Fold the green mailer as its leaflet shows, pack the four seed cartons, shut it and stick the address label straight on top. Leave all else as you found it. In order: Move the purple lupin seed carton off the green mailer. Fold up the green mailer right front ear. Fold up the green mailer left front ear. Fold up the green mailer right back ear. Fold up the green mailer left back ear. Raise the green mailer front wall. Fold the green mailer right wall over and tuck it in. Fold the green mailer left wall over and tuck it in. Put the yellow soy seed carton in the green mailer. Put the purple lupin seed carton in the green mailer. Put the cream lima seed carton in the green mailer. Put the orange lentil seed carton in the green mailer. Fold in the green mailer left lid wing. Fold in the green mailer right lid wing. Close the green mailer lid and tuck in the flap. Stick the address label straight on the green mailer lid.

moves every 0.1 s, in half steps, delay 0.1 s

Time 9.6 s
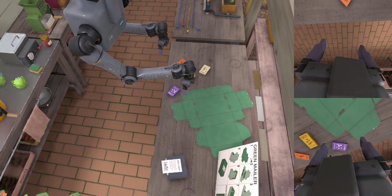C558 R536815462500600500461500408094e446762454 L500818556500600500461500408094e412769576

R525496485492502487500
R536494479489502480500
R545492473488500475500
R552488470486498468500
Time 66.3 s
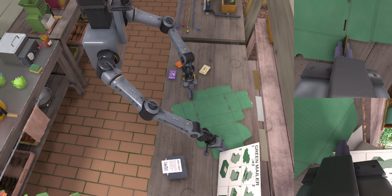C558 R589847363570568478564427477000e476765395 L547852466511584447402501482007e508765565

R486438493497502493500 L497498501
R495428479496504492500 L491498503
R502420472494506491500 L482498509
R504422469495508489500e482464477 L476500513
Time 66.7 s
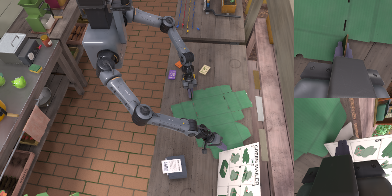C558 R586832360573563473559423477000e467757384 L546851467511584448402502482007e508765566

R506428470495506489500 L476502510
R511438471496506492500 L483502507
R517460475497504493500 L489500505
R523484484498502496500
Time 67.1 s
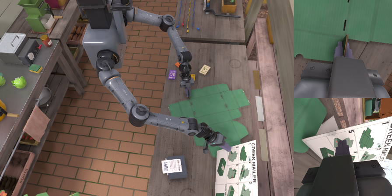C558 R588817354575557467553418477000e464751380 L542851469511584448402502481007e508766570

R524504490
R523514494
R516520499
R508520498
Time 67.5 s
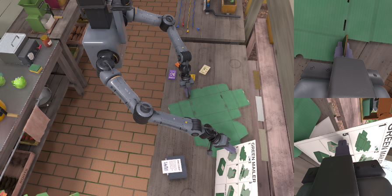C558 R593818352576556467552417478000e469752384 L542851469511584448402502481007e508766571

R504518498
R503520499
R500522500
R497524501
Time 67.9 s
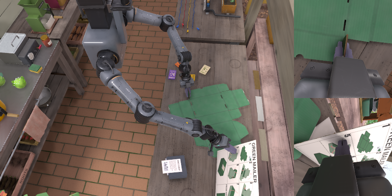C558 R595819351577555467550417478002e471754386 L542851468512584447402502481007e508766571

hold
hold
hold
hold
L492500509
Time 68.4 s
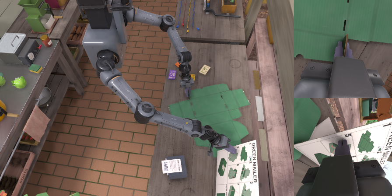C558 R594820351577555467550416478002e471755386 L542851468512584447402502481007e508766571

L485500511501500503500
R499522502499502504500 L474504513501498503500
R498524499 L465506515503496502500
R497528498 L461508514505496503500
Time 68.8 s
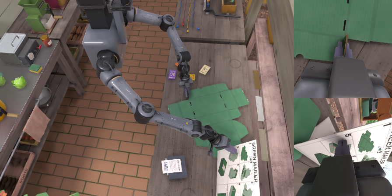C558 R595820352577554467550416478001e470755386 L540850468514583446402502479007e508767573

R497534493 L459508510505496503500
R497538493 L456508511507494505500
R496540495 L455510512505494506500e500500500
R495542497 L452510513505494506500
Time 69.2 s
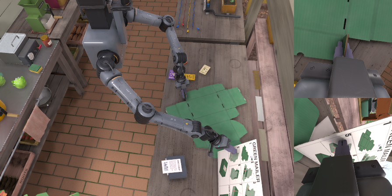C558 R595820351578553467549415478001e470755386 L534850465517583447404503473007e507768573

R496542499 L453508511507496505500
R499534502 L457506506503496502500
L464504499501496503500
L468504497
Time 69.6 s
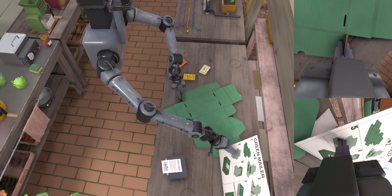C558 R595824352577555467550417478001e472757388 L528851465520584450406502467007e507769572

L474504499501502503500
L482504502
hold
hold
R494510498
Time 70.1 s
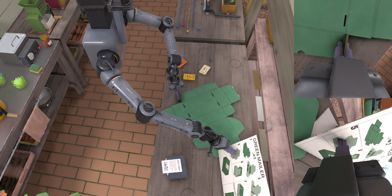C558 R594824351577555467551417478000e472757388 L525851464520584450406502465007e506770571

R484510499501500503500 L489504505
R475520505501498506500 L494504505
R469530510503498509500 L499502504
R465544515504496512500 L502502501
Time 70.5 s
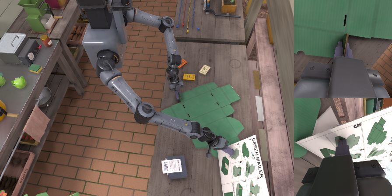C558 R591826352576557468553418478000e470757386 L524851465519585450406501466007e506770572

R467556519505494513500 L504500501498502499500
R471558517506494512500
R475552515505496511500
R486540510502496508500
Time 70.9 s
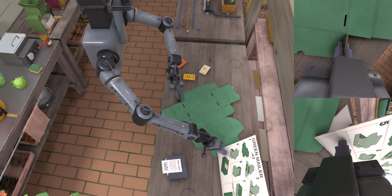C558 R584837355571565473561424477000e467759385 L525851465518585450406501466007e507770572

R498530506
R506518502502500501500 L495500497
R506520502 L489500495498500499500
L480500494498498499500
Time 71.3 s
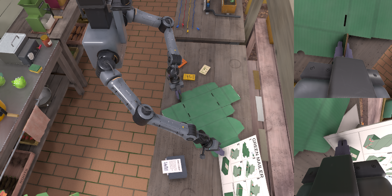C558 R583842356570567475563426477001e468761386 L525851464519585450406501466007e506770571

R501520503 L471500489499498502500
R501520503499500504500 L463500484498498503500
L459500481498496503500
L461500483498496503500
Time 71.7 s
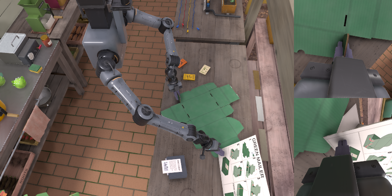C558 R583842356570567475563426477001e468761386 L522851463523585452407503462007e506771570

L459500481497496505500
L459500481497496505500e496508488
L459500479497498505500e497506486
L464500482495498507500
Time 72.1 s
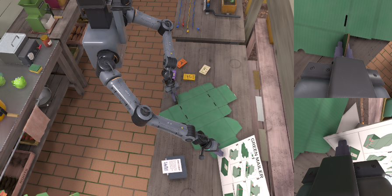C558 R581842355569567475563426477000e467761385 L518851461526585454409505458007e505773567

L470498484
L473498486
hold
hold
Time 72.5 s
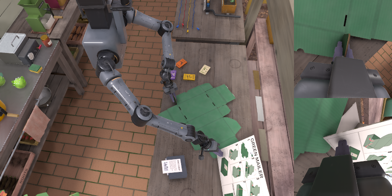C558 R581842355569567475563426477000e466761385 L516851459527585454410505456009e505773565

hold
hold
hold
hold
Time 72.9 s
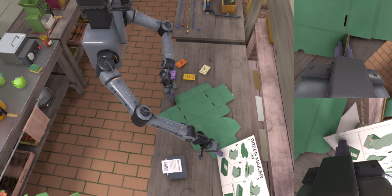C558 R581842355569568475563426477000e467761385 L515851459526585454410504456007e505773565

hold
L486500495
L483500496498500503500
R522520513 L480500494
